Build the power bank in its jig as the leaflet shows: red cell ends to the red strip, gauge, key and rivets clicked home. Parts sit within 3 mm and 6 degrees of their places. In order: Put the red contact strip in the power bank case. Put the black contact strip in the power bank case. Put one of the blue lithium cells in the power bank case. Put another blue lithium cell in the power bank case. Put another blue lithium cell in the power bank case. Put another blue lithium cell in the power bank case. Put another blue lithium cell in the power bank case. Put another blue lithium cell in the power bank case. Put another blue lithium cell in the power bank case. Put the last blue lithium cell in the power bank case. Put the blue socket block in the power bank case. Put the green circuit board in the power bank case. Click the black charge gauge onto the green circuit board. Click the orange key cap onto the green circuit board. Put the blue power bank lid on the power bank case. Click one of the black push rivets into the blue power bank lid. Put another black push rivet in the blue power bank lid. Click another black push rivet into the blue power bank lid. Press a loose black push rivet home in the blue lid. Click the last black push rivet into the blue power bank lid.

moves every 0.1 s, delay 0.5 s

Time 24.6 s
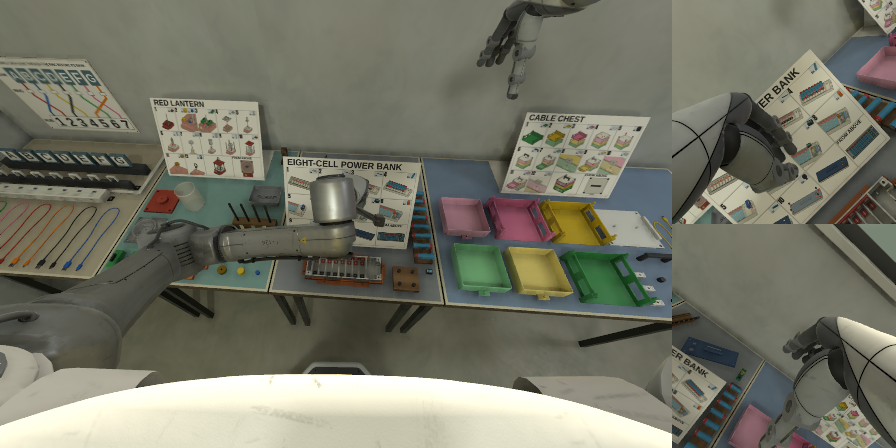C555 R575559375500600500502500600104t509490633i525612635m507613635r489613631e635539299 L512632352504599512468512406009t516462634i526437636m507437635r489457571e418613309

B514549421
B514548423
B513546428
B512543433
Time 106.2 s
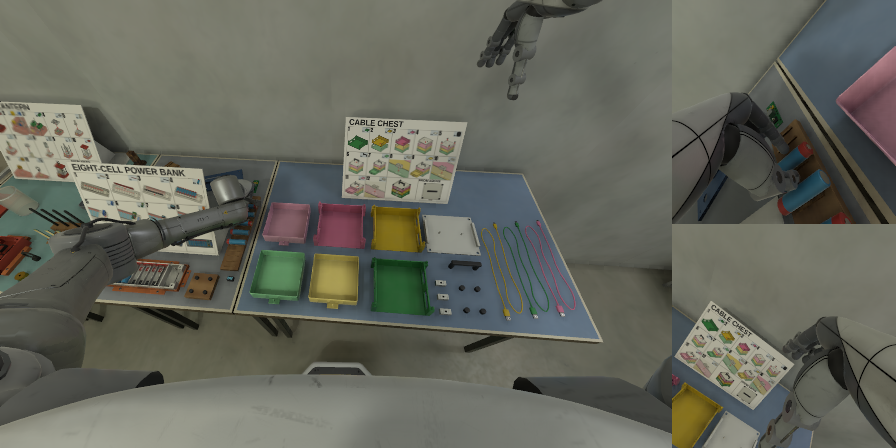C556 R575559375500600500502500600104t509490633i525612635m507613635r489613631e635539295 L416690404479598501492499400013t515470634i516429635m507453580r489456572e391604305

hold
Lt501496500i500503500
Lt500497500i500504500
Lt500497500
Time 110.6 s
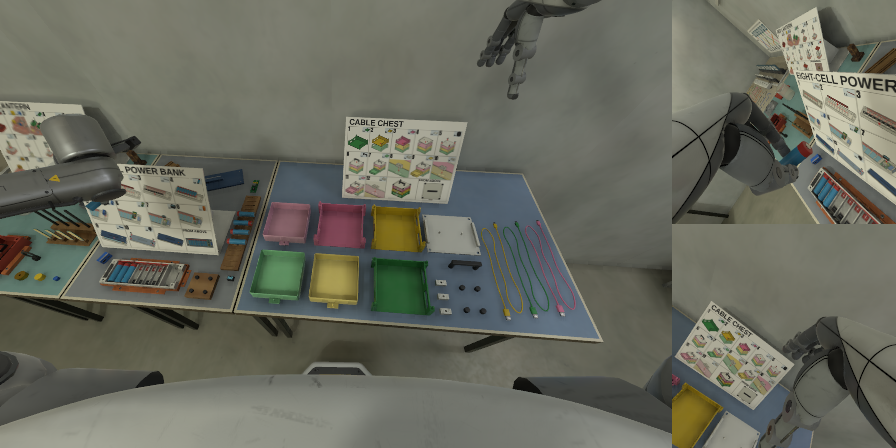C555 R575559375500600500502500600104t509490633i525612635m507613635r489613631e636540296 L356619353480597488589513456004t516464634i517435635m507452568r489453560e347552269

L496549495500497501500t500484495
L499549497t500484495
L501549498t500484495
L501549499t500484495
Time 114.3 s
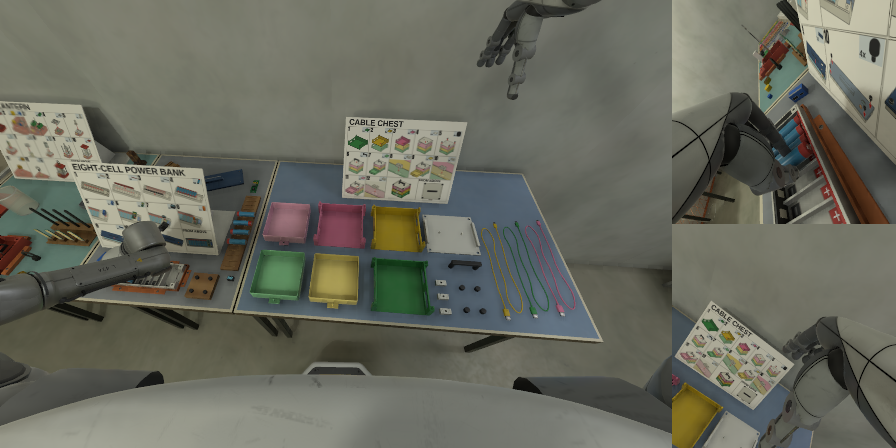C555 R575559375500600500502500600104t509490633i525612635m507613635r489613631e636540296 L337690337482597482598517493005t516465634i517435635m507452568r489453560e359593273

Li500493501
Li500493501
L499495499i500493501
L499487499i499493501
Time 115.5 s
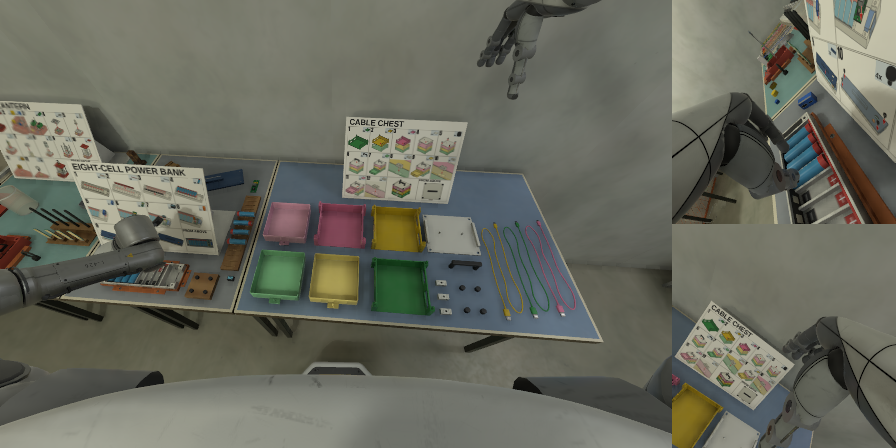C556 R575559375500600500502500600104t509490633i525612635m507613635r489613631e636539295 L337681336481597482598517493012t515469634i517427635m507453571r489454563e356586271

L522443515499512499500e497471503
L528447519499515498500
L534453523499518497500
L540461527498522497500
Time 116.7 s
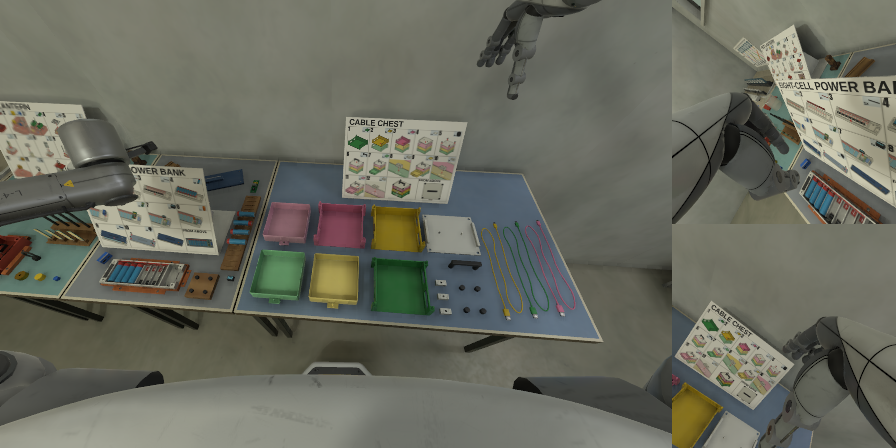C555 R575559375500600500502500600104t509490633i525612635m507613635r489613631e636540296 L366619357479597490580512441012t515470634i516429635m507453580r489457571e349555273

L544522530498525498500
L541529528499523498500
L535536523499520499500
L529543519499516499500
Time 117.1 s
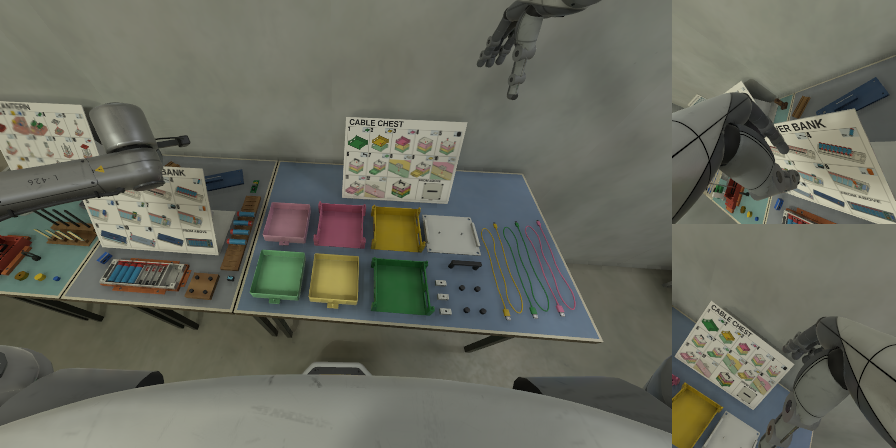C555 R575559375500600500502500600104t509490633i525612635m507613635r489613631e636540296 L388619373478598495549506413012t515470634i516429635m507453580r489457571e354559284

L522549514500512499500
L516552510501509499500e518529509
L509552505500506500500
L504549501500503500500
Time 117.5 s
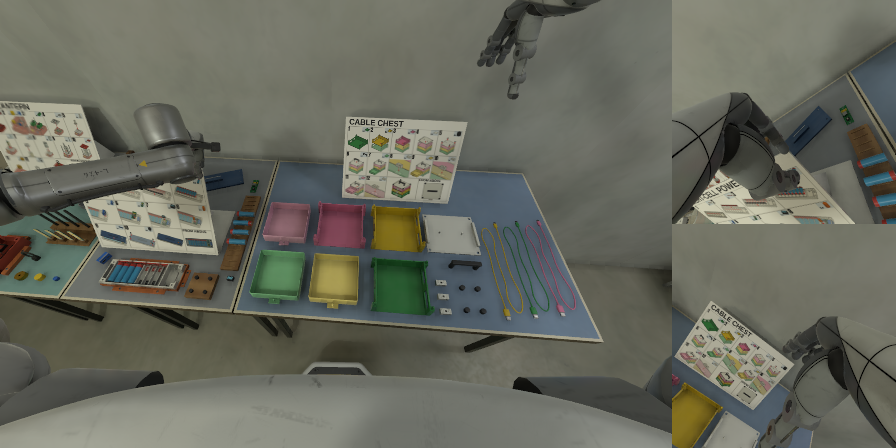C556 R575559375500600500502500600104t509490633i525612635m507613635r489613631e635539295 L405626385479598498518502402012t515470634i516429635m507453580r489457571e361567295

L501545499
L499540498
L499537498
L499537498
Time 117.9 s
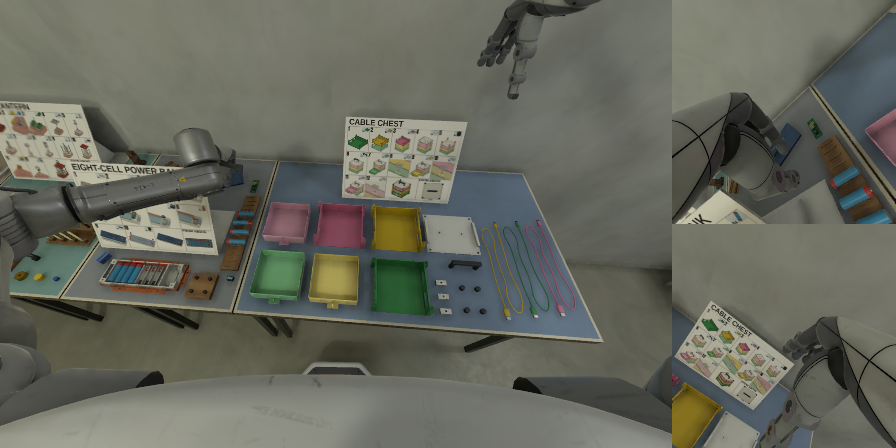C556 R575559375500600500502500600104t509490633i525612635m507613635r489613631e635539295 L418647393479598501495500400012t515470634i516429635m507453580r489457571e369579301

L498534498e513518499
L496528498
L496517499
L498508498
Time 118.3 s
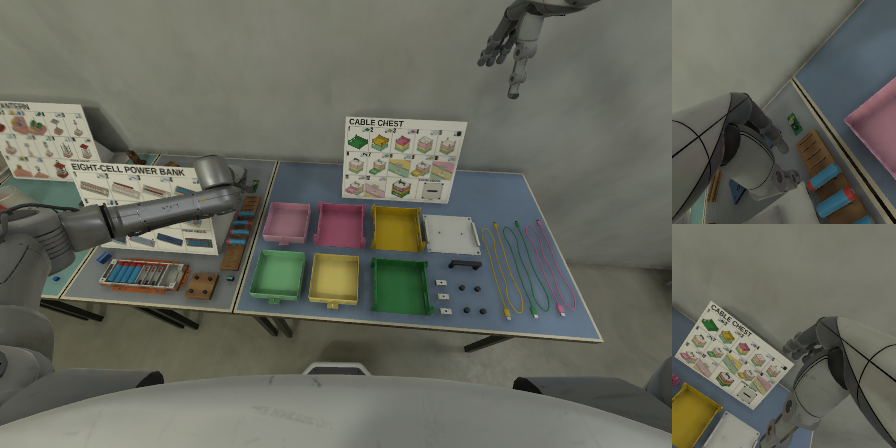C556 R575559375500600500502500600104t509490633i525612635m507613635r489613631e636539295 L419666394479598501492499400012t515470634i516429635m507453580r489457571e375590301

hold
L499499498
hold
L497501500
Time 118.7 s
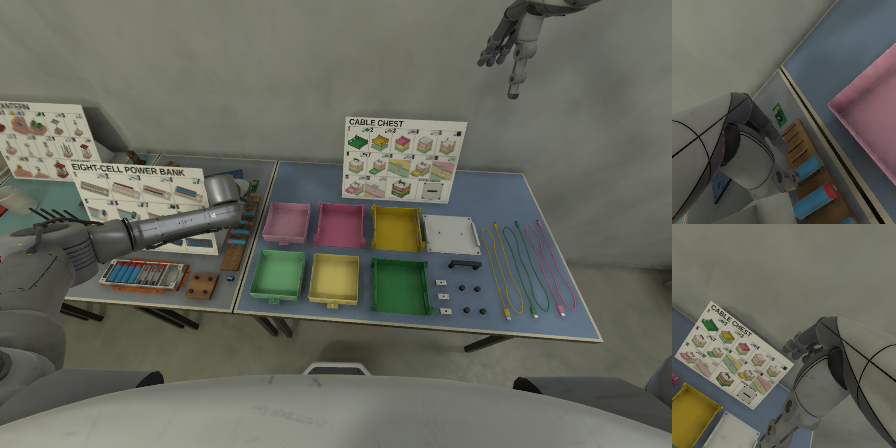C556 R575559375500600500502500600104t509490633i525612635m507613635r489613631e635539295 L418681394479598501492499400012t515470634i516429635m507453580r489457571e380597300

L492506501501500500500
L492511500
L495513499
L498513499
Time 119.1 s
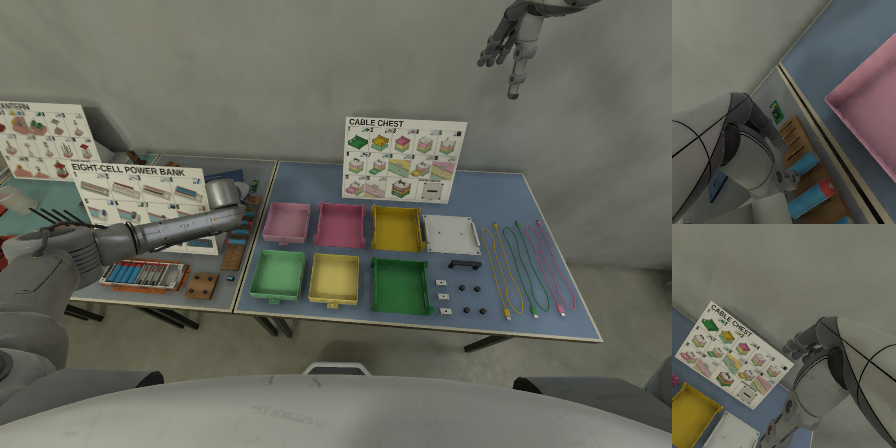C556 R575559375500600500502500600104t509490633i525612635m507613635r489613631e636539295 L418683394479598501492499400012t515470634i516429635m507453580r489457571e380599300

L500511499
L500507499
L500502499
hold
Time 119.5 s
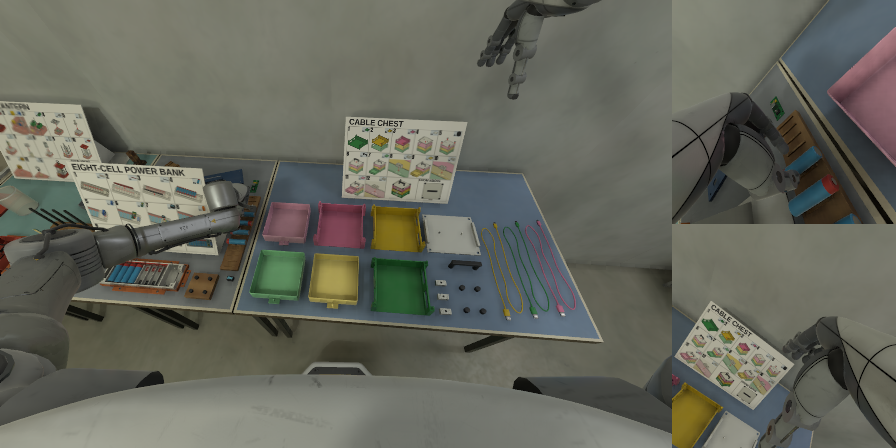C556 R575559375500600500502500600104t509490633i525612635m507613635r489613631e635539295 L415686395479598502492500400012t515470634i516429635m507453580r489457571e381600299

hold
Lt500499500i500502500
Lt500496500i500505500
hold
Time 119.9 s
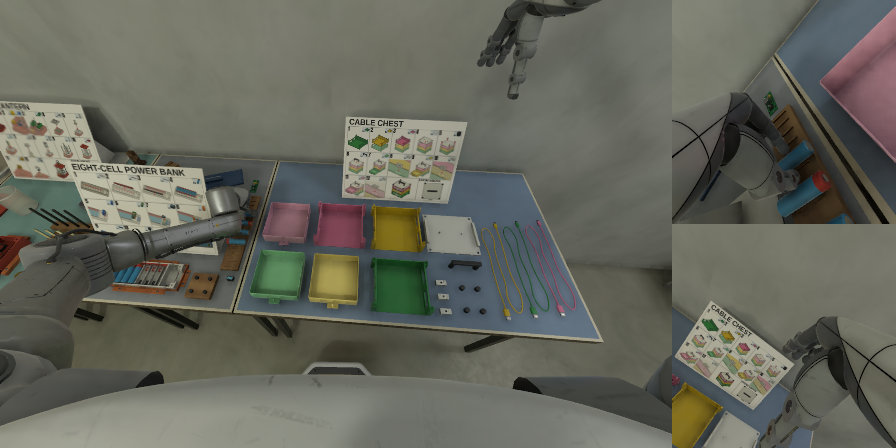C556 R575559375500600500502500600104t509490633i525612635m507613635r489613631e635539295 L415691395479598502492500400012t515470634i516429635m507453580r489457571e383603298

Lt501496500i501505500
Lt501496500i501505500
Lt499500500i500501500
Lt501494498i501507497m500500499
L500499499500501500500t501487496i502513495m500500496r500500497
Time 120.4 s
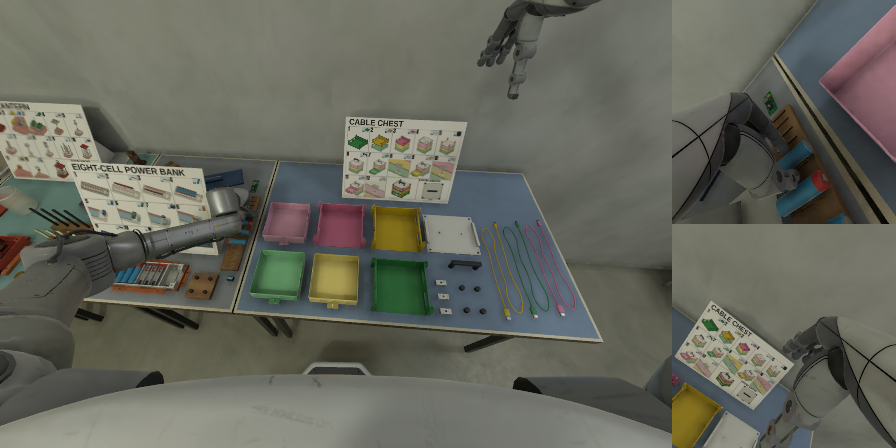C556 R575559375500600500502500600104t509490633i525612635m507613635r489613631e635539295 L415691395479598502492500400010t515468634i516431635m507453580r489457571e383603298

Lt502483494i503516494
Lt501484495m500500496r500500497
Lt501484495i502515495m500500497r500500497
Lt502484495m500500497r500500497
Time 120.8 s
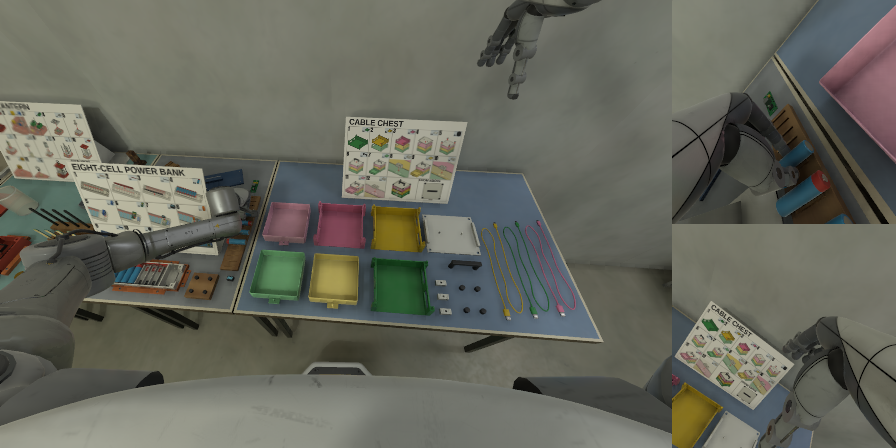C556 R575559375500600500502500600104t509490633i525612635m507613635r489613631e635539295 L415691395479598502492500400006t516466634i517434636m507453580r489457571e383603298

Lt502484495m500500497r500499497
L500498499t501484495m500500497r500499497
L500492499t502484495m500500497r500499497
L500485499t502484495m500500497r500499497
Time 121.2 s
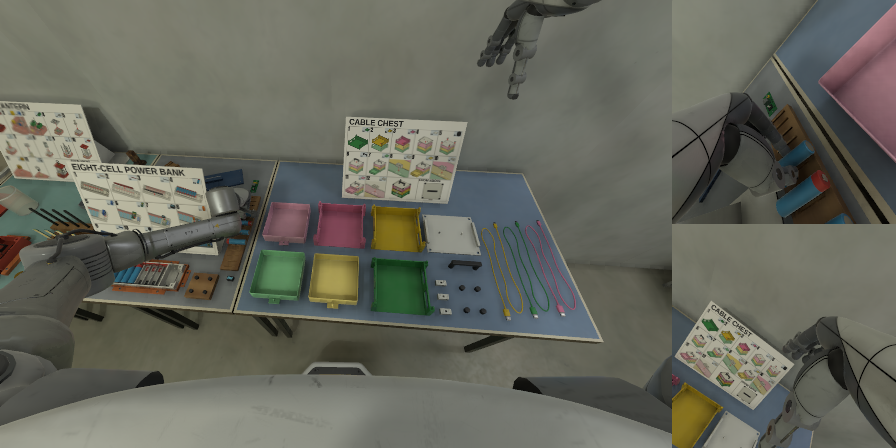C556 R575559375500600500502500600104t509490633i525612635m507613635r489613631e636539295 L415691395479598502491500400004t516465634i518436635m507453576r489457568e383603298

L503479498t502484495m500500497r500499498
L507473498t502484495m500499498r500498499e493485505
L508464499t502484495m500499498r500498499e490479507
L506455499t502484495e488475507
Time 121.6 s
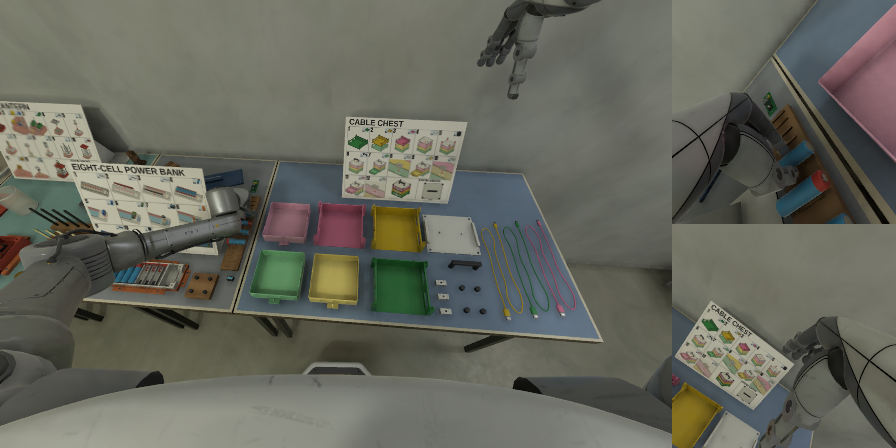C556 R575559375500600500502500600104t509490633i525612635m507613635r489613631e635539295 L415691395479598502491500400004t516465634i517436635m507453572r489456564e383603298

L503449499t502484495e486472506
L501444499t502484495e486469506
L498442497499501500500t502484495e485466504
L495440496499502500500t502484495e483462501
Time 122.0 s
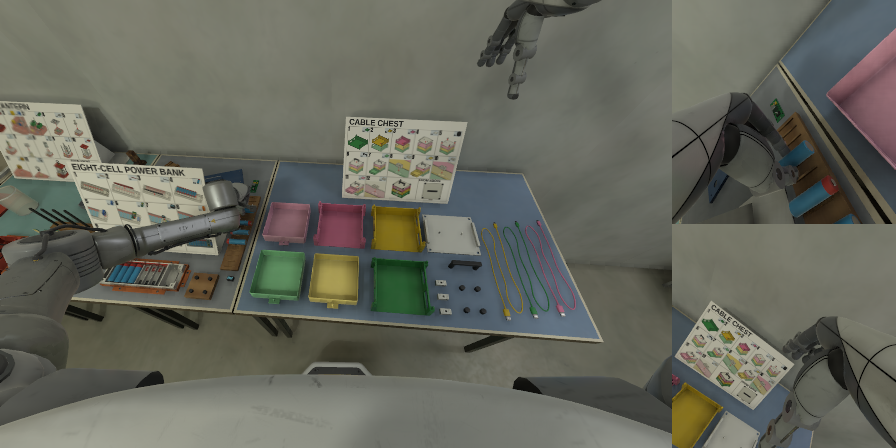C556 R575559375500600500502500600104t509490633i525612635m507613635r489613631e636539295 L417683394479598502491501400005t516465634i517436635m507452569r489454561e380599299

L489439491499506500500t502484495
L482441486498511500500t502484495
L473447479497515500500t502484495
L466454472497520500500t502484495
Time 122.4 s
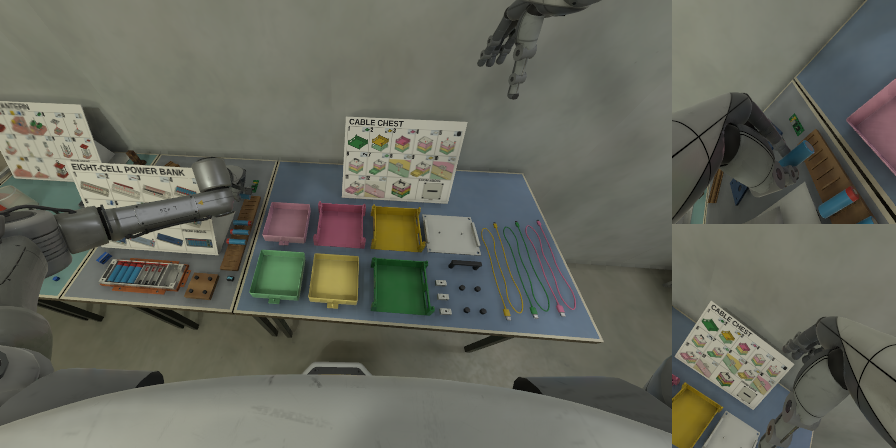C556 R575559375500600500502500600104t509490633i525612635m507613635r489613631e635539295 L418661394479598503491501400005t516465634i517436635m507452568r489453560e373587300

L460463467497524500500t502484495
L455472464497526501500t502484495
L452481462496528501500t502484495
L450488461496529501500t502484495
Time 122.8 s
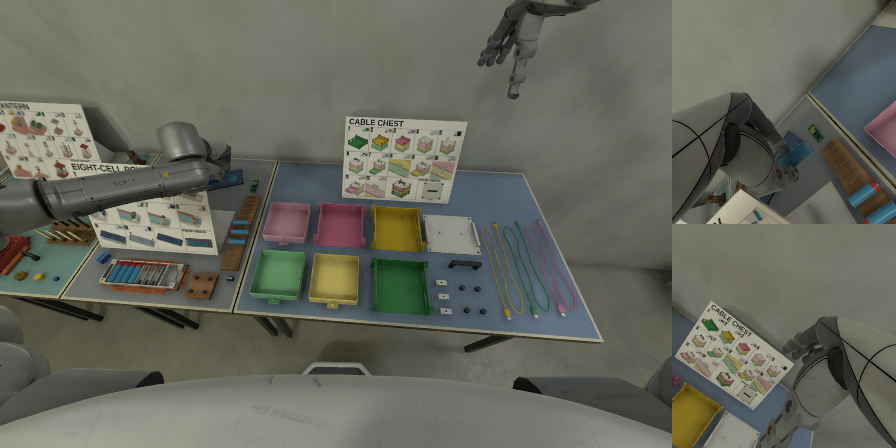C556 R575559375500600500502500600104t509490633i525612635m507613635r489613631e635539295 L415639392479598504485500401005t516465634i517436635m507452568r489453560e363569296

L449493461497529502500t502484495
L450499460497529502500t502484495
L452505461497529502500t502484495
L455511462497528502500t502484495
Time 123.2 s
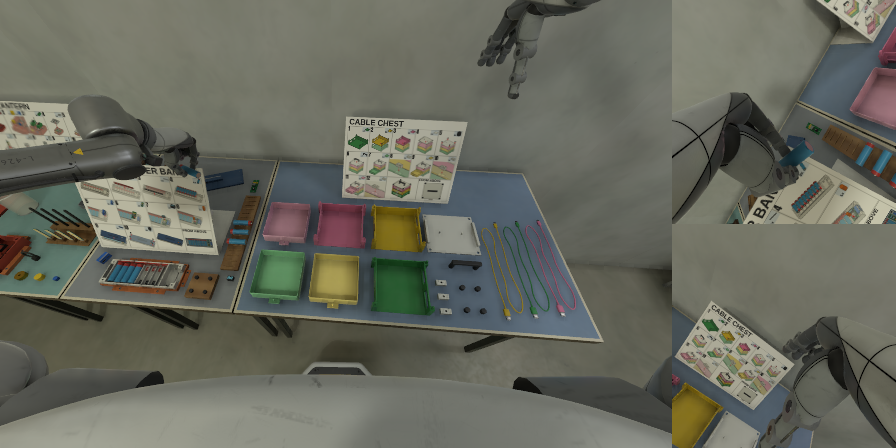C556 R575559375500600500502500600104t509490633i525612635m507613635r489613631e636539295 L400622380479598507455497411005t516465634i517436635m507452568r489453560e351547279

L457519465498526502500t502484495
L459527468498524502500t502484495
L465535471498521502500t502484495
L470541475499518502500t502484495e499520511
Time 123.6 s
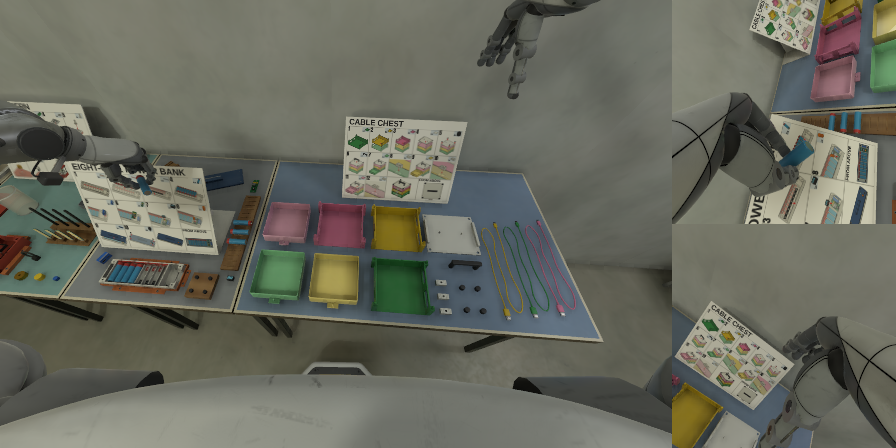C555 R575559375500600500502500600104t509490633i525612635m507613635r489613631e636539296 L378618364480597512422491438005t516465634i517436635m507452568r489453560e347532264

L476546480499514502500t502484495e500524513
L481547484499511502500t502484495e500529516
L486549487499508502500t502484495e501533515
L490550489500506502500t502484495e503533515
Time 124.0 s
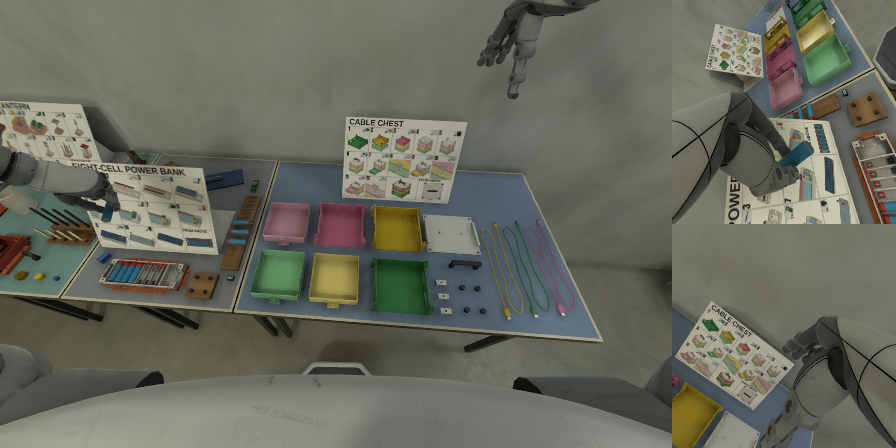C555 R575559375500600500502500600104t509490633i525612635m507613635r489613631e636539296 L357626348483597518403487478005t516465634i517436635m507452568r489453560e347532260

L493550492500504502500t502484495
L496548495500503502500t502484495
L498548497t502484495
L499544498t502484495
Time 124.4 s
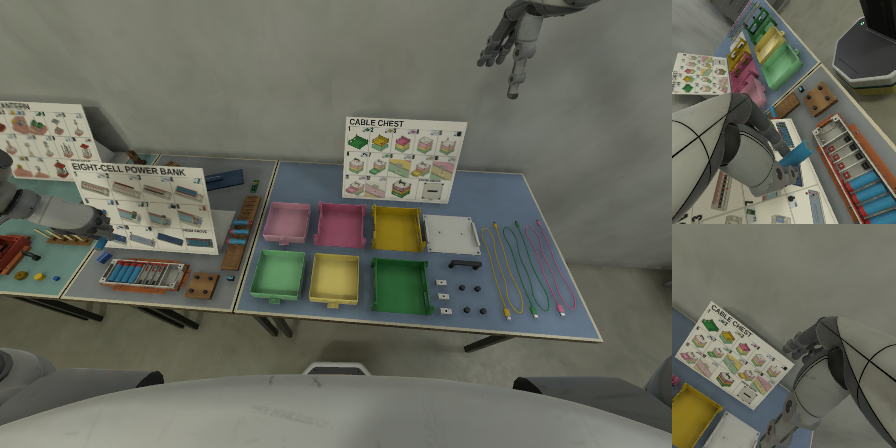C555 R575559375500600500502500600104t509490633i525612635m507613635r489613631e636540296 L346646339486597521401485501005t516465634i517436635m507452568r489453560e346542264

L501535498t502484495
L501524499t502484495e508520510
L501511499t502484495
Lt502484495
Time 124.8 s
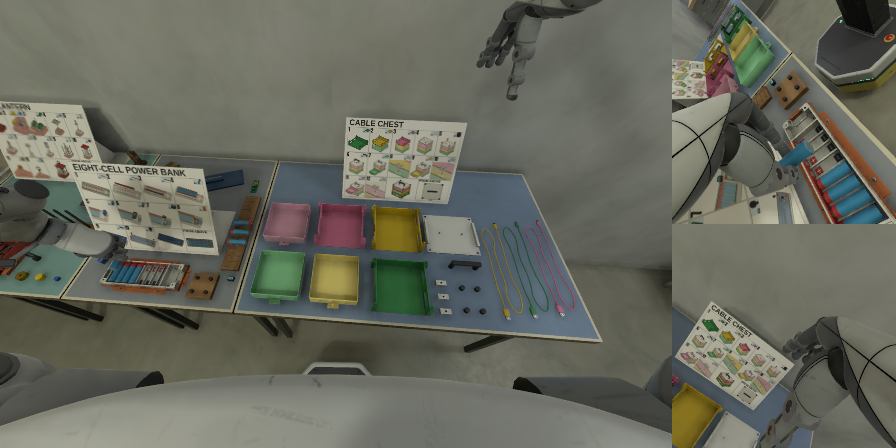C555 R575559375500600500502500600104t509490633i525612635m507613635r489613631e636540296 L342669336486597521402484508005t516465634i517436635m507452568r489453560e348558270

Lt502484495
Lt502484495
Lt502484495
Lt502484495
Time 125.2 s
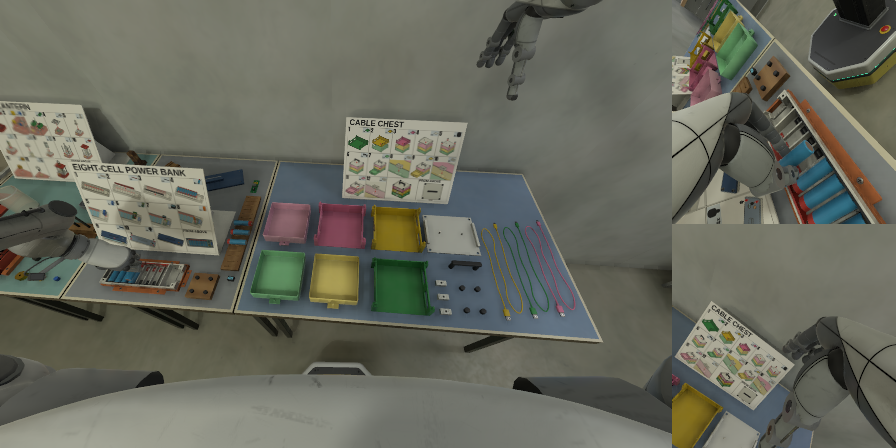C556 R575559375500600500502500600104t509490633i525612635m507613635r489613631e636540295 L342684336486597521402484508005t516465634i517436635m507452568r489453560e352571274

Lt502484495
L502498500t502484495
Lt502484495
Lt502484495
Lt502484495
Lt502484495
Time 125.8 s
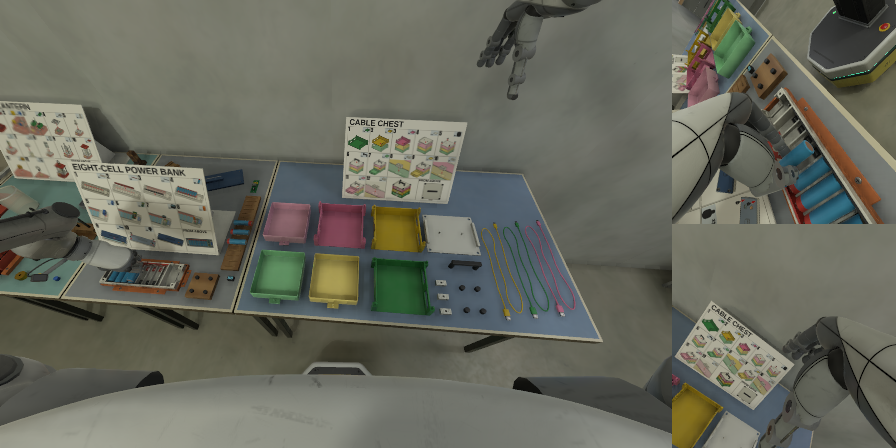C555 R575559375500600500502500600104t509490633i525612635m507613635r489613631e636540296 L342685336485596522402483508005t516465634i517436635m507452568r489453560e352571275

L502500500497501500500t502484495
L503504501492501500500t502484495
L503506502491500501500t502484495
L502505501493500501500t502484495
L501502500t502484495
L501501500502500500500t502484495
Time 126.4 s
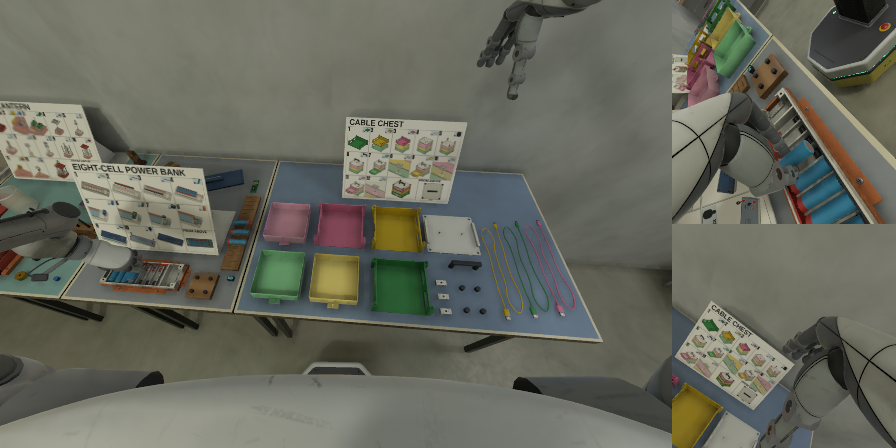C555 R575559375500600500502500600104t509490633i525612635m507613635r489613631e636540296 L342685336485596522402483508005t516465634i517436635m507452568r489453560e352571275

L500500499507500500500t502484495
L500501497509500500500t502484495
L500501497507500500500t502484495
L501502497t502484495
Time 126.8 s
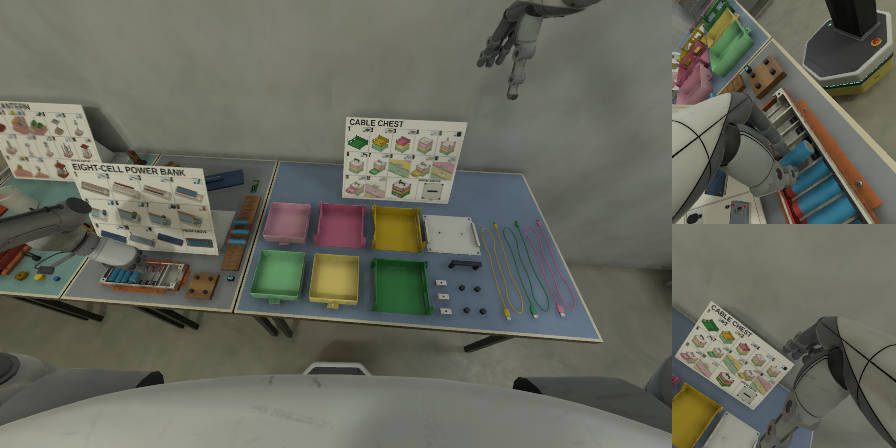C556 R575559375500600500502500600104t509490633i525612635m507613635r489613631e636540295 L343688336485598511402484511005t516465634i517436635m507452568r489453560e355575280

L501502498t502484495
L501501499501500500500t502484495
Lt502484495
hold
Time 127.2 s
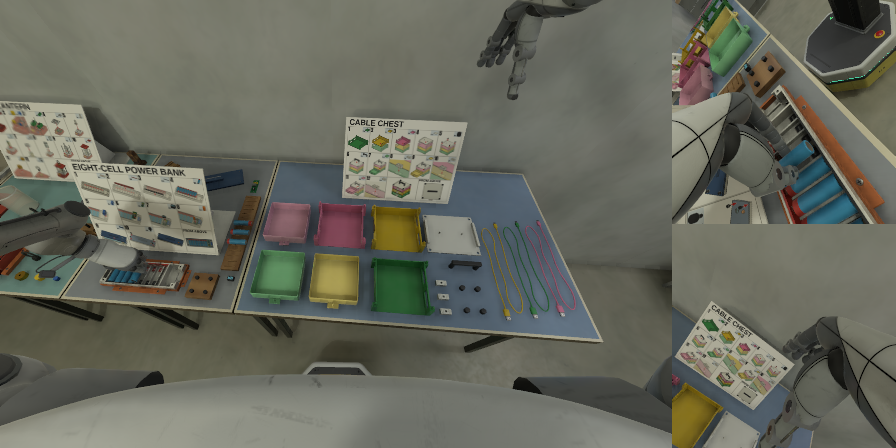C555 R575559375500600500502500600104t509490633i525612635m507613635r489613631e636540295 L343689337485597518402483510005t516465634i517436635m507452568r489453560e354575278

hold
hold
L501498499
hold
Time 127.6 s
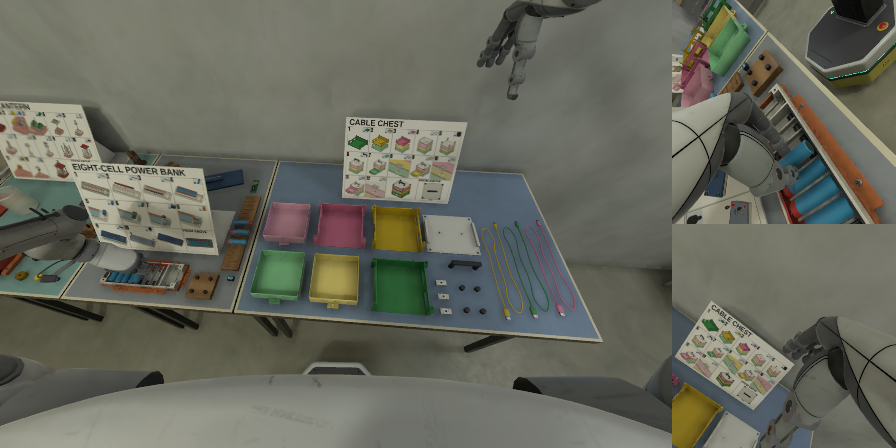C556 R575559375500600500502500600104t509490633i525612635m507613635r489613631e636540295 L343690336485597521402483509005t516465634i517436635m507452568r489453560e354576276

Lt501486496i502513496
Lt501494498i501505498
Lt500501500i500500499
Li500499500
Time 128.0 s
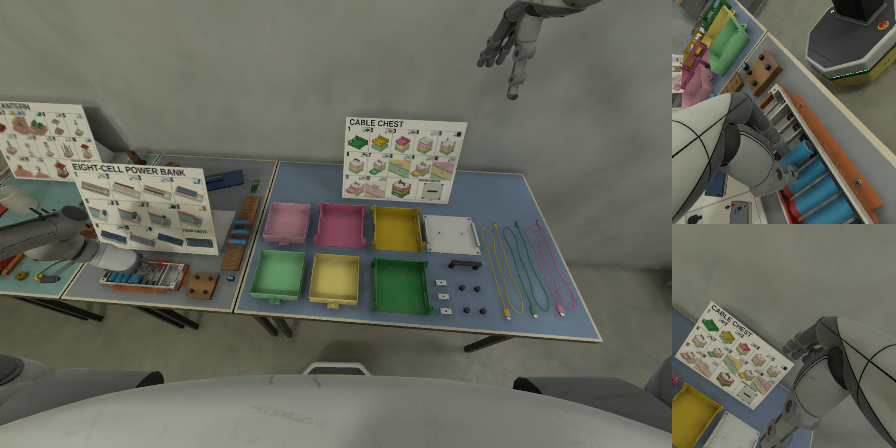C555 R575559375500600500502500600104t509490633i525612635m507613635r489613631e636540296 L343690336485597521402483509005t516465634i517436635m507452568r489453560e354576276

Lt500501500
hold
Lt499504500i499496500m500501505r500502504
Lt499503500i499495500m500501504r500503507
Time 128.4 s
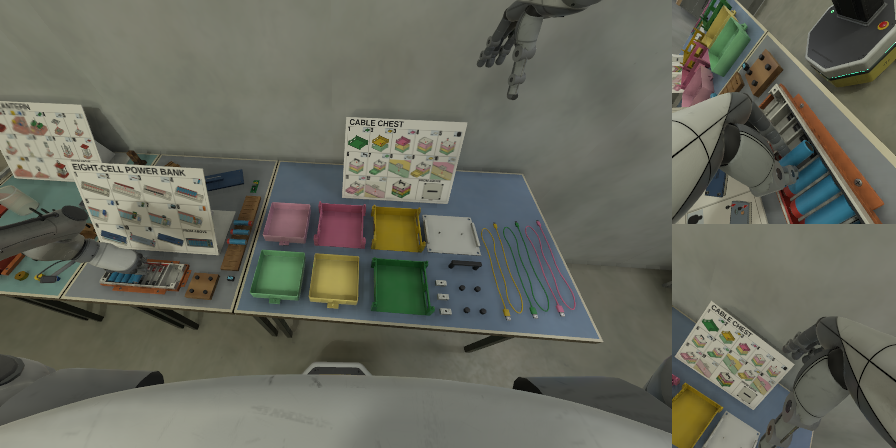C555 R575559375500600500502500600104t509490633i525612635m507613635r489613631e636540295 L343690336485597521402483509005t516465634i517435635m507452568r489453560e354576276

Lm499501508r500503507
Lm499500505r500501506
Lr500500504
L501492499m500500502
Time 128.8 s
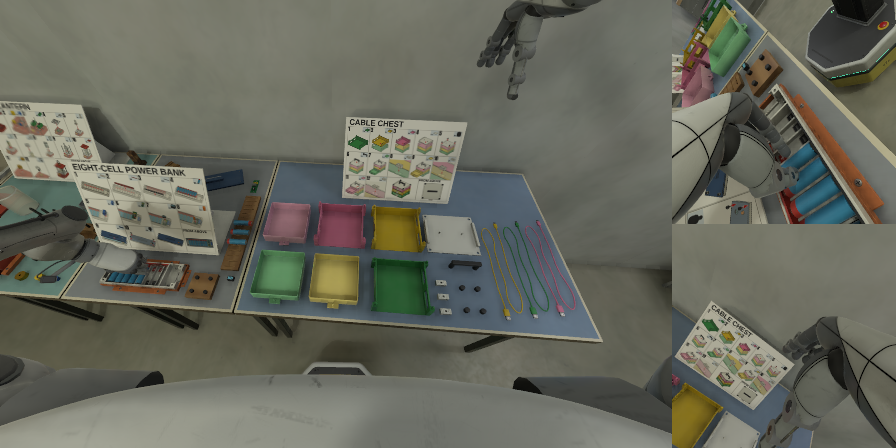C555 R575559375500600500502500600104t509490633i525612635m507613635r489613631e636540296 L343690336485597521402483509007t516466634i517434635m507452567r489453560e354576276

L501483499m500500502
L501472499m500500502r500500501e493477497
L501463499m500500502
L502451499m500500502
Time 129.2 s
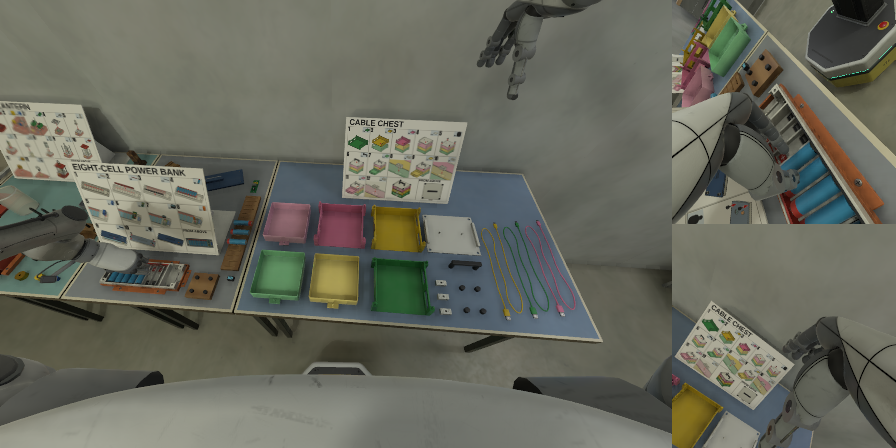C555 R575559375500600500502500600104t509490633i525612635m507613635r489613631e636540296 L343690336485597521402483509012t515469634i516429635m507453575r489457568e354576276

L503441500500499499500m500500502
L506437503500497499500m500499502
L509436505499495499500e497457488
L514438508499492498500
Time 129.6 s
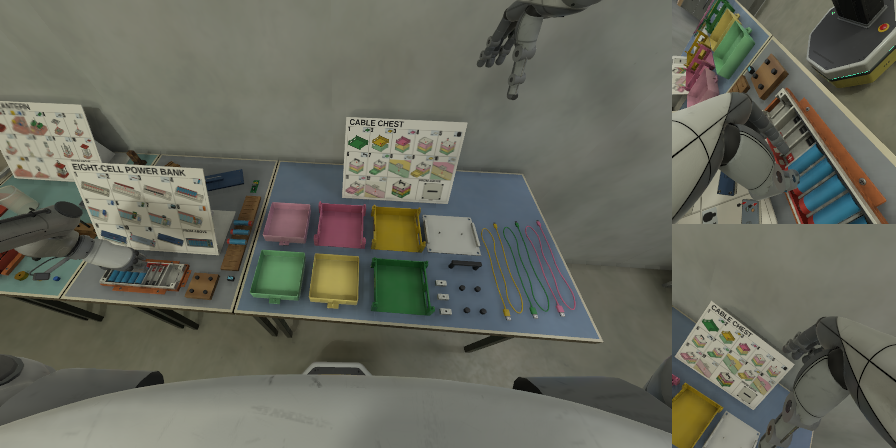C556 R575559375500600500502500600104t509490633i525612635m507613635r489613631e636540295 L343684336485596522402483509012t515469634i516429635m507453577r489456571e351570274

L519440511500489498500
L526443516500485498500
L532448519500482497500
L538457524501478497500
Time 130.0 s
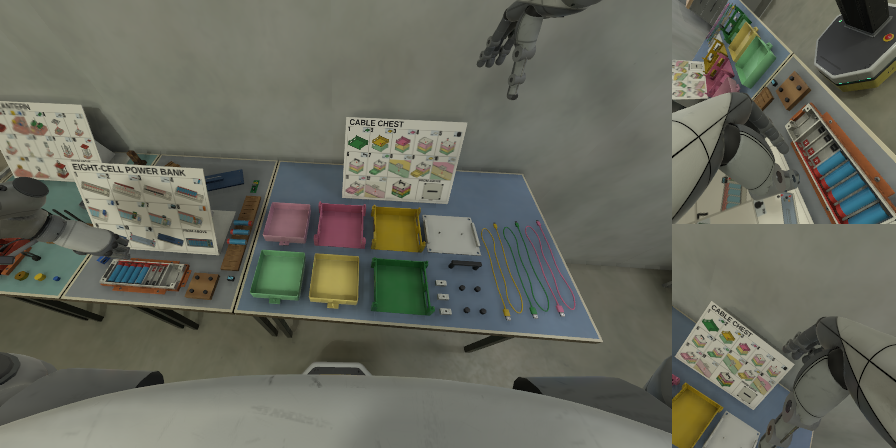C555 R575559375500600500502500600104t509490633i525612635m507613635r489613631e636540296 L344660337485596522402483507012t515470634i516429635m507453580r489456571e347552267

L544465528501474497500
L547476530502472497500
L548486531503471497500
L548493530503472497500
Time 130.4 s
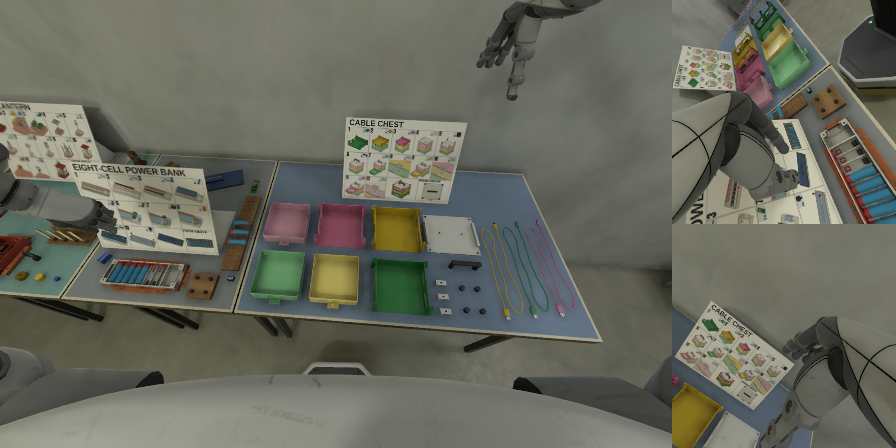C555 R575559375500600500502500600104t509490633i525612635m507613635r489613631e636540296 L352635342483597518402484490013t515470634i516429635m507453580r489456571e346535261

L547498529503473497500
L547504529504473498500e504524529
L548511529505472498500e507536536
L549517530505472499500
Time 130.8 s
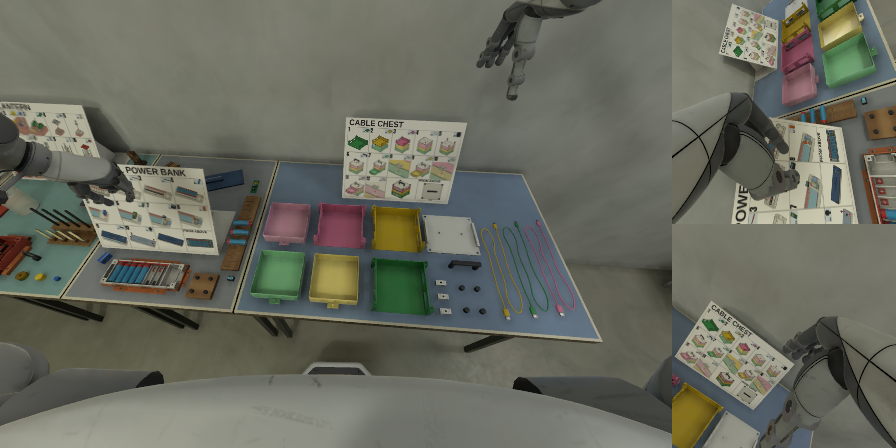C555 R575559375500600500502500600104t509490633i525612635m507613635r489613631e636540296 L369620354480597512412488455013t515470634i516429635m507453580r489456571e347530260

L546526529505473499500
L540534526504476500500
L533543520503480500500
L526549515503484500500
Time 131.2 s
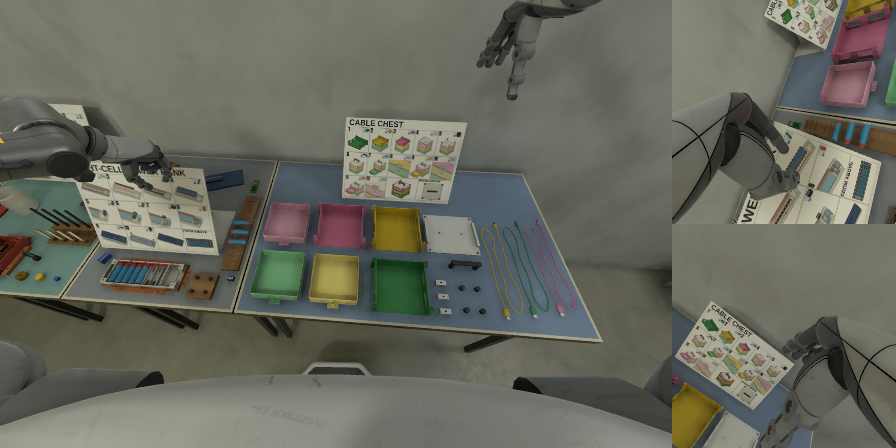C555 R575559375500600500502500600104t509490633i525612635m507613635r489613631e636540296 L389618367480598506437492422013t515470634i516429635m507453580r489456571e348536269

L518553510503489501500e525547521
L512554506502493501500
L506552503501496501500
L502549500500498501500
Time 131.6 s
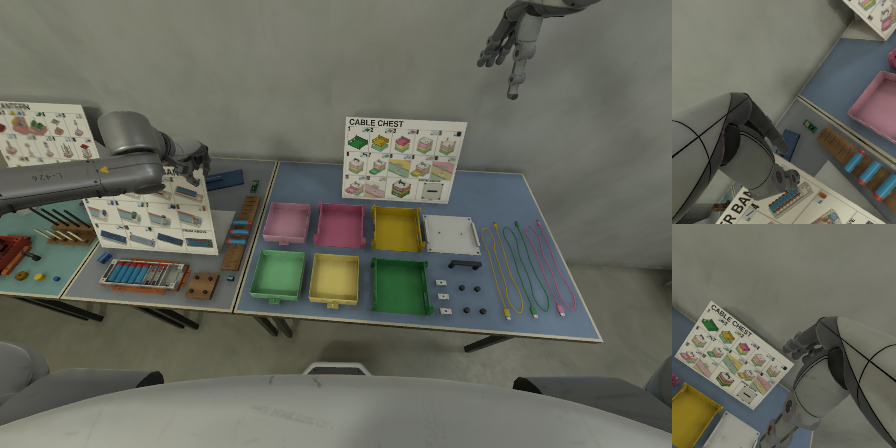C556 R575559375500600500502500600104t509490633i525612635m507613635r489613631e636539295 L409629379480598503472497404013t515470634i516429635m507453580r489456571e355557287

L500544498
L499540497
L498539497e513523499
L498536498e513520500
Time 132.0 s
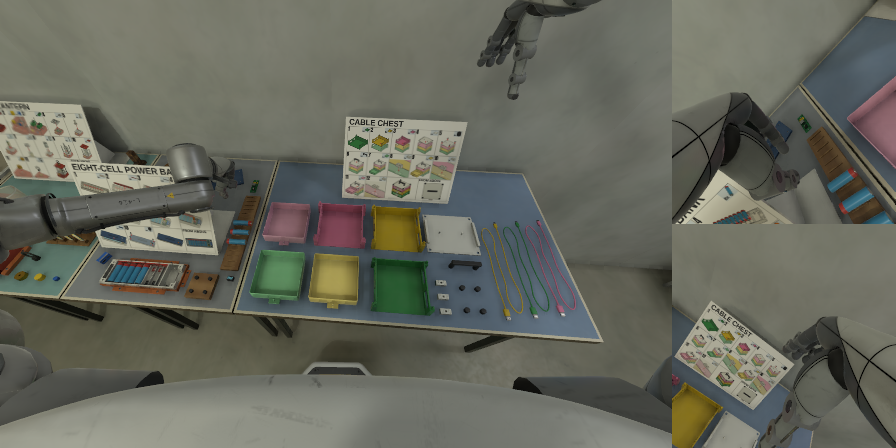C556 R575559375500600500502500600104t509490633i525612635m507613635r489613631e636539295 L417650384480598502490500400013t515470634i516429635m507453580r489456571e365577296

L497530499e511518499
L496521498e508514498
L497511498e505507499
hold
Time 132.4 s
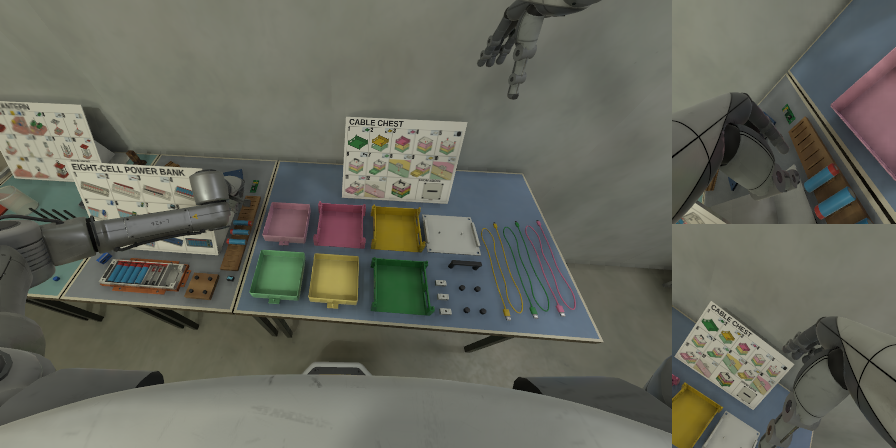C556 R575559375500600500502500600104t509490633i525612635m507613635r489613631e636539295 L418667385479598501492499400013t515470634i516429635m507453580r489456571e370590295

hold
hold
hold
hold
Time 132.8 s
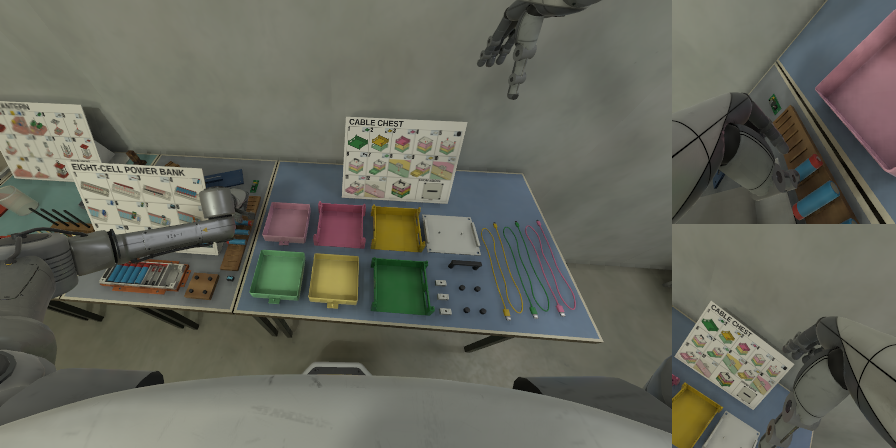C556 R575559375500600500502500600104t509490633i525612635m507613635r489613631e635539295 L417682385479598501492499400013t515470634i516429635m507453580r489456571e374597294

L499499499
L499500498
hold
L500499499
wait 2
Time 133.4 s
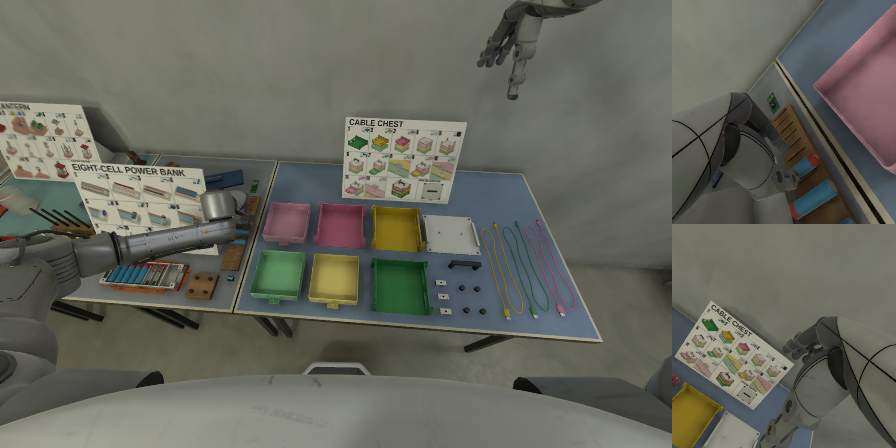C556 R575559375500600500502500600104t509490633i525612635m507613635r489613631e636540295 L417683385479598501492500400013t515470634i516429635m507453580r489456571e375597294

L497503499501501500500
L494508500501502500500
L494512500500502499500
L496514499
L499513499500501500500
